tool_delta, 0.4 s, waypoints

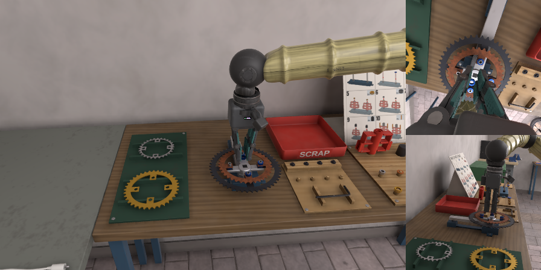R 100 450 612, 0 100 1, 100 0 7, 14. Camera 558, -1 55 84, 100 2 0

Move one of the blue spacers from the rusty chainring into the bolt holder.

R493643500500499500486
